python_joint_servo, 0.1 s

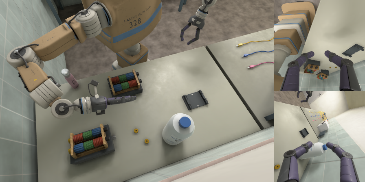R joints 99 99 -91 101 -33 55 97, 382 -395 331, 48 84 -25, 53 -5 84, 38, tips 0 -28 146, 0 27 147. L joints 105 51 -101 130 -58 12 -9, 308 167 159, -1 -45 -89, 100 -2 0, 29, tips 0 23 146, 0 -22 146. Torso joints 538. Base. Camera 568 -555 882, -30 33 -90, 73 68 0
right.servo_j([1.725, 1.732, -1.587, 1.770, -0.580, 0.958, 1.700])
right.gripper.move(0.038)
right.move_thumb(0.000, -0.028, 0.146)
right.move_index(0.000, 0.027, 0.147)
left.servo_j([1.831, 0.898, -1.755, 2.263, -1.012, 0.215, -0.150])
left.gripper.move(0.029)
left.move_thumb(0.000, 0.023, 0.146)
left.move_index(0.000, -0.022, 0.146)
torso.move(0.538)
base.move(0.000, 0.000, 0.000)

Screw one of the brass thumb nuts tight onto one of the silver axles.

right.servo_j([1.673, 1.557, -1.551, 1.620, -0.682, 0.878, 1.466])
